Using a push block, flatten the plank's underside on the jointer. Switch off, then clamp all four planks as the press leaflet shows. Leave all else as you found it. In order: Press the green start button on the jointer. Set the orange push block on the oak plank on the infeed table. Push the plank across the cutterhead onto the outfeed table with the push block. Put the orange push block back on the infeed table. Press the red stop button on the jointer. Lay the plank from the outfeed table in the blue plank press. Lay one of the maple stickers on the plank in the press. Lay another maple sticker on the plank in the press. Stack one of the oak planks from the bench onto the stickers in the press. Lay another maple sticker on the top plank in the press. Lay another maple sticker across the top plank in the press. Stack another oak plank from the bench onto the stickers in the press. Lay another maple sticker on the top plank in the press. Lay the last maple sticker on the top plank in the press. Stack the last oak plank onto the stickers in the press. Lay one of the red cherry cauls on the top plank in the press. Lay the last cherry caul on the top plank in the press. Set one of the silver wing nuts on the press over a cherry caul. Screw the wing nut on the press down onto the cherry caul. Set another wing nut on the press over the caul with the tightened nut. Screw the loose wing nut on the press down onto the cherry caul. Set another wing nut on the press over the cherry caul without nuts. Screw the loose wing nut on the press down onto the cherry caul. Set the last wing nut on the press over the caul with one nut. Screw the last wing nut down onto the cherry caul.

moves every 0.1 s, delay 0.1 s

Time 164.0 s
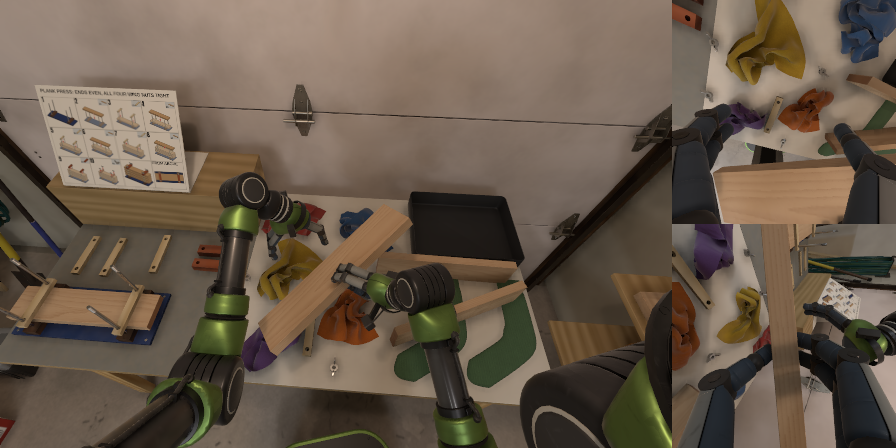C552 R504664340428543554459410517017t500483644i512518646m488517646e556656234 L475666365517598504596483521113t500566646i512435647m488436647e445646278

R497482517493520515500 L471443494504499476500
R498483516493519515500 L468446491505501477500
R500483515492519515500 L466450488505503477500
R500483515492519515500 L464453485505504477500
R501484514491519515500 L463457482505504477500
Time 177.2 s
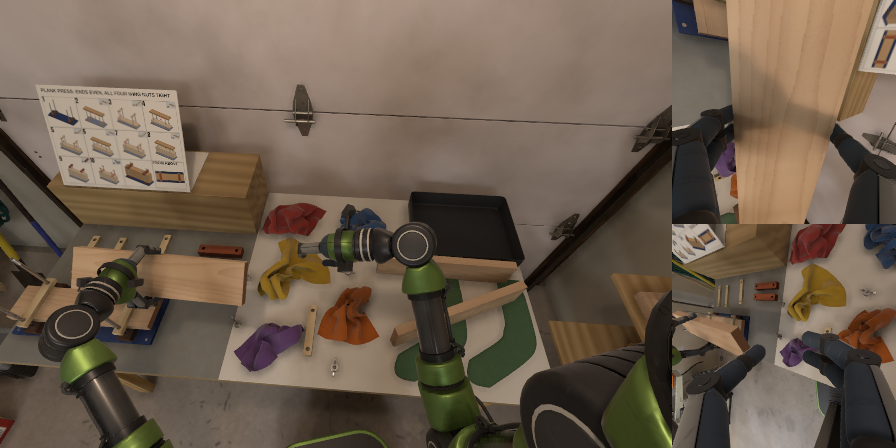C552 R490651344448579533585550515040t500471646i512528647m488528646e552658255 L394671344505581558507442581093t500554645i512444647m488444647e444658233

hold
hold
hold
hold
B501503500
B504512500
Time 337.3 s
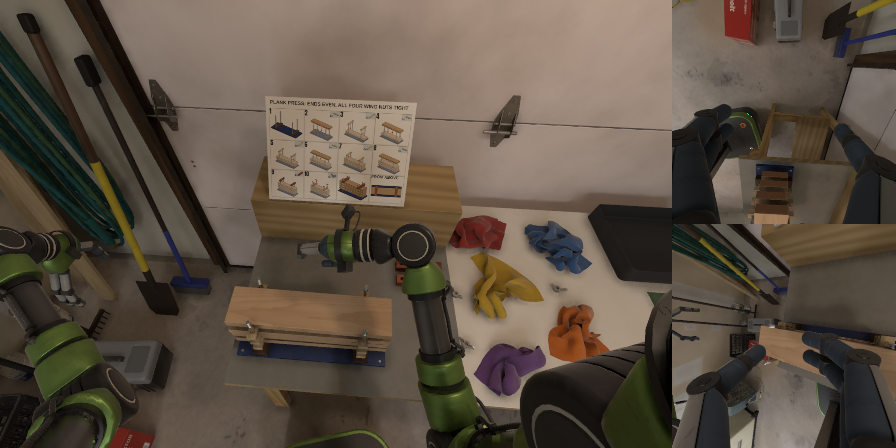C552 R490651344448579533585550516040t500471646i512528647m488528647e553658254 L349682347500600500509500600113t500566645i512436646m488436647e408642269

B513547500
B512543500
B511538500
B509533500
B508529500
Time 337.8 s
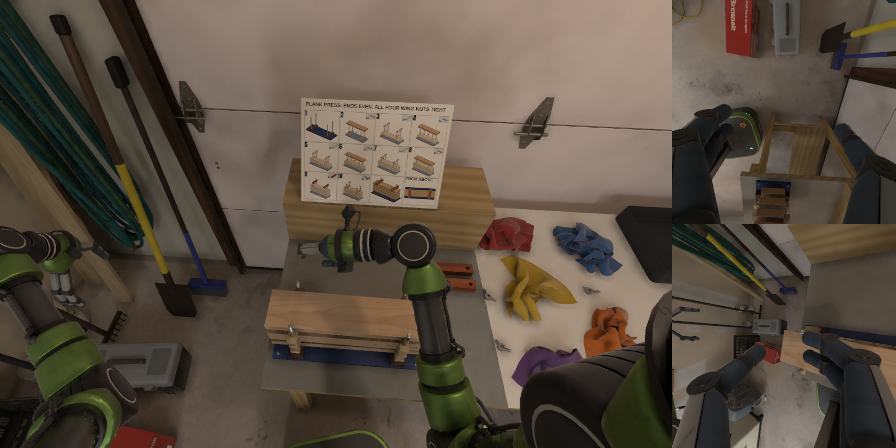C552 R490651343448579533585550516040t500471646i512528647m488528647e555658254 L349682347500600500509500600113t500566645i512436646m488436647e410642269

B506524500
B505518500
B503512500
B502506500
hold
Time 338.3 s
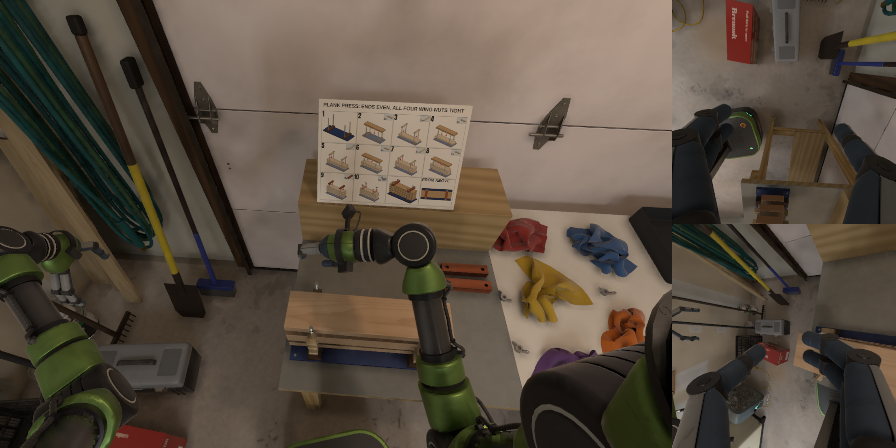C552 R490651344448579533585550516040t500471646i512528647m488528647e553658254 L350682347500600500509500600113t500566645i512436646m488436647e409642269

hold
hold
hold
hold
R511509512496507499500t500499500
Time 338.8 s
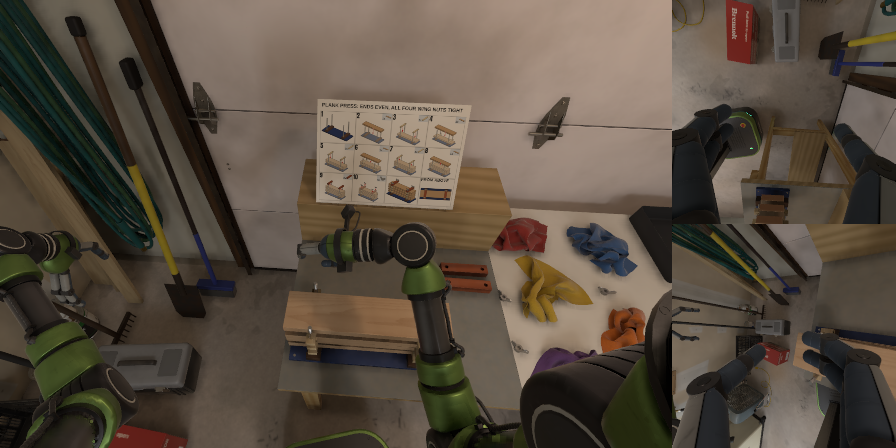C552 R489651344447578533585550516040t500471646i512528647m488528647e552658254 L349681347500600500509500600113t500566645i512436646m488436647e407642269

R524519525493513497500
R536528536490519496500
R542531539489521496500
R545532538488522496500
R546531536488522496500
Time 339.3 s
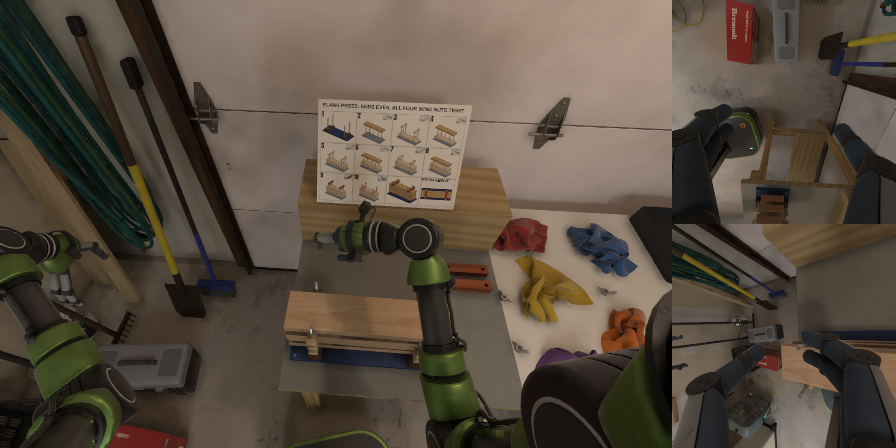C552 R502661356458585533588547490041t500470646i512528647m488528647e552658258 L349681347500600500509500600113t500566645i512436646m488436647e407642269

R548531533489523496500
R549532530489523497500
R552532528489523497500
R553532526489523497500
R555531524489523497500
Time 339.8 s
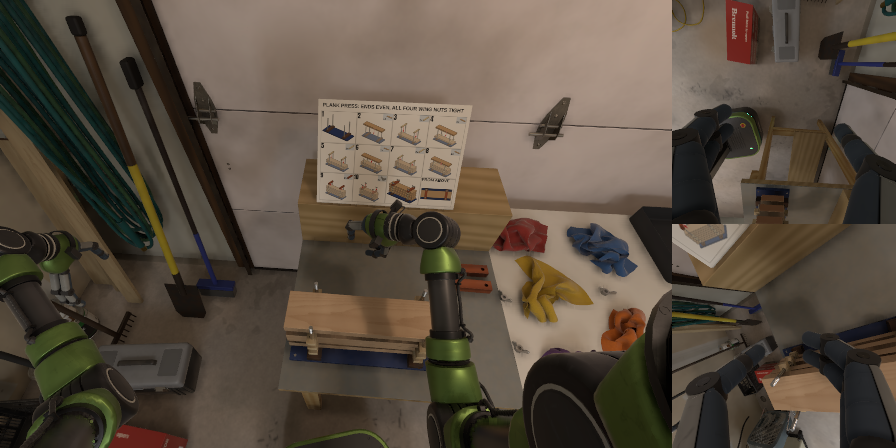C552 R521674369472591529581539457041t500470646i512528647m488528647e553657262 L349681347500600500509500600113t500566645i512436646m488436647e407642269

R556531522490523497500
R558531519490523497500
R559531516490523497500
R560531513490523497500
R561530511491524497500
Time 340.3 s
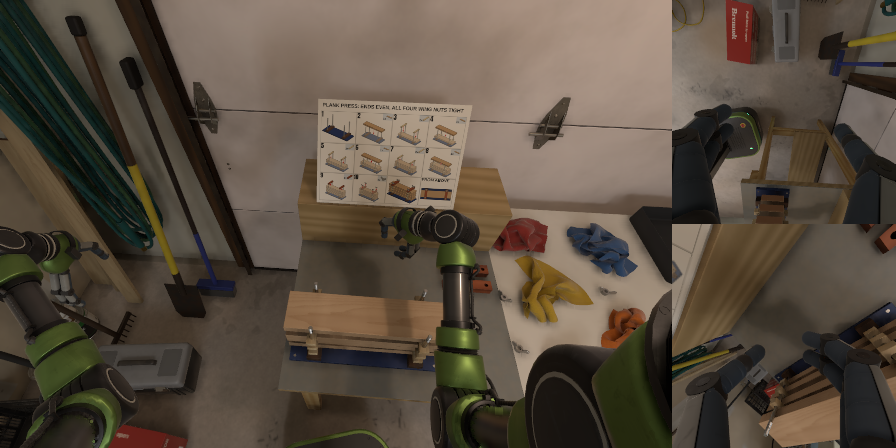C552 R544687376483596523564528429041t500470646i512528647m488528647e555657267 L349681347500600500509500600113t500566645i512436646m488436647e407642269

R562530507491524497500
R563530505491524497500
R564530501491524498500
R565530498491524498500 L501499499
R565530495492524498500
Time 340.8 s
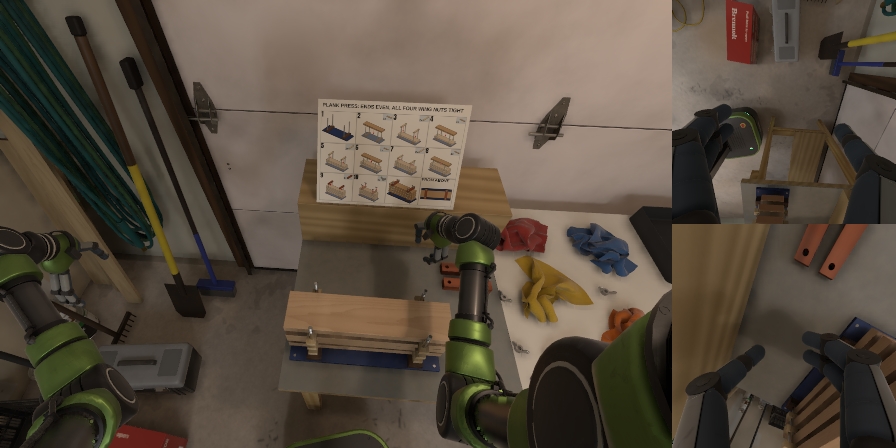C552 R569699378492599514538516409041t500470646i512528647m488528647e558656271 L349681347500600500509500600113t500566645i512436646m488436647e407642269

R565529492492524497500
R566529489492524497500
R566529486492523497500
R566528483492523497500
R562526481493522497500
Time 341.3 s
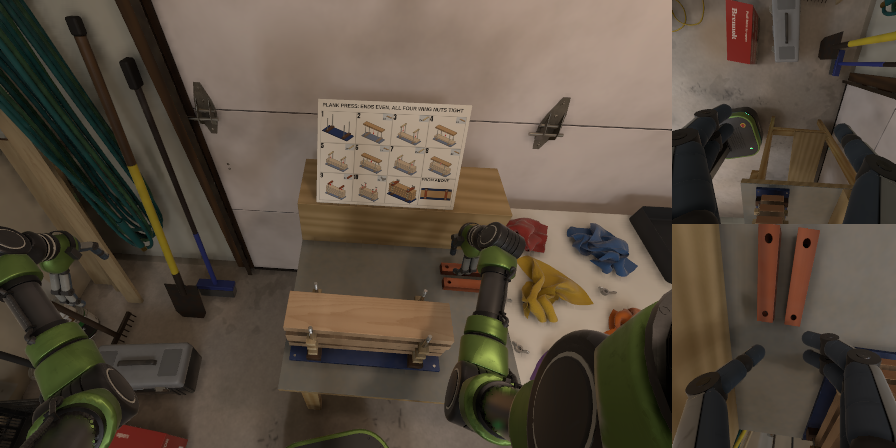C552 R595711374498600504507505400041t500470646i512528647m488528647e563655275 L349681347500600500509500600113t500566645i512436646m488436647e407642269

R545518484495516498500
hold
R510504495499504499500
hold
hold
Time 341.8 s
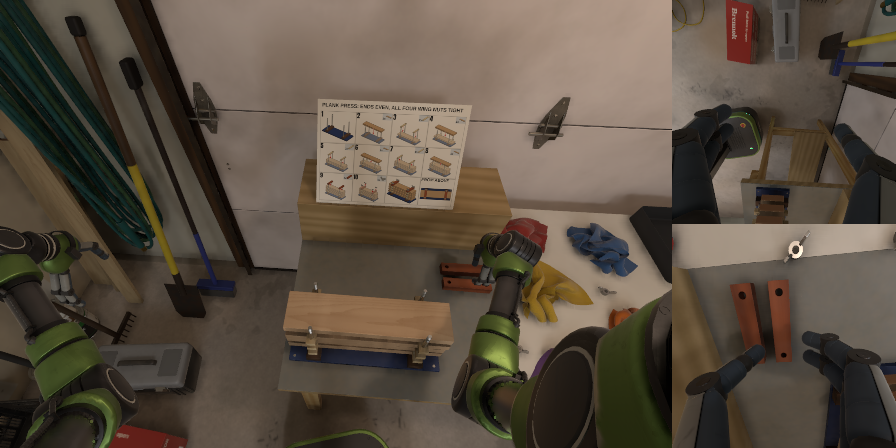C552 R606716370500600500493500400041t500470646i512528647m488528647e565654276 L349681347500600500509500600113t500566645i512436646m488436647e407642269

R500499499
R500502499
R500520500500501500500
R500540501500503500500
R500550502
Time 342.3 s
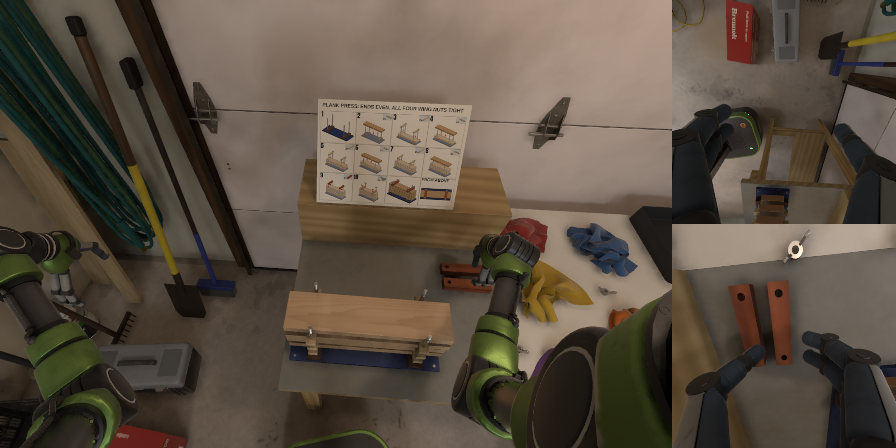C552 R606721370500600500492500400041t500470646i512528647m488528647e565654277 L349681347500600500509500600113t500566645i512436646m488436647e407642269

R500550502500503500500
R501542501
R500534499
R500521498
R500511498
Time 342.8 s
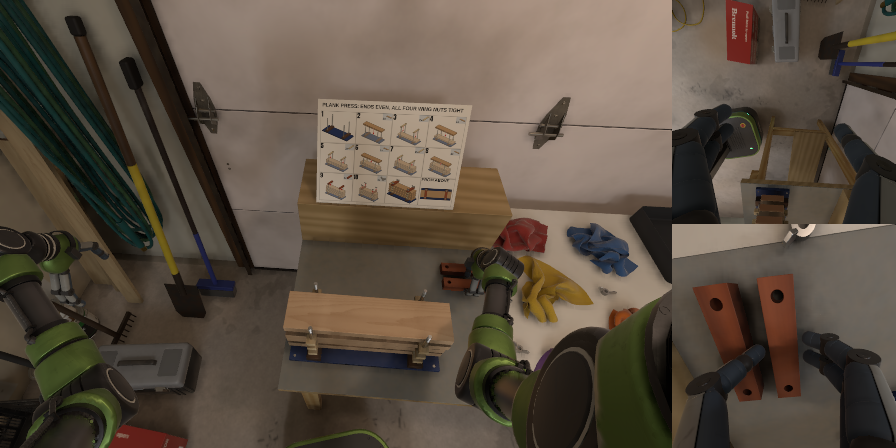C552 R606738371500600500489500401041t500470646i512528647m488528647e567652281 L349681347500600500509500600113t500566645i512436646m488436647e407642269

hold
hold
hold
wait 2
Rt500504500i500495500m500495500
Rt500505500i500494500m500494500
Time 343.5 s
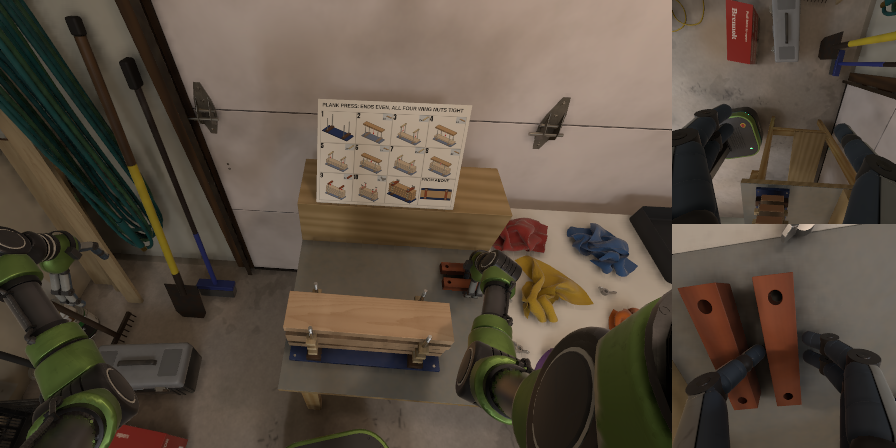C552 R606738371500600500489500401039t500471646i512527647m488527647e568652281 L349681347500600500509500600113t500566645i512436646m488436647e407642269

Rt500505500m500494500
Rt500505500i500494500m500494500
Rt500505500i500494500m500494500
Rt500501499i500499499m500498499
Rt500506498i500496498m500495498
Rt500511496i500492497m500492497
Rt500514496i500490497m500489497
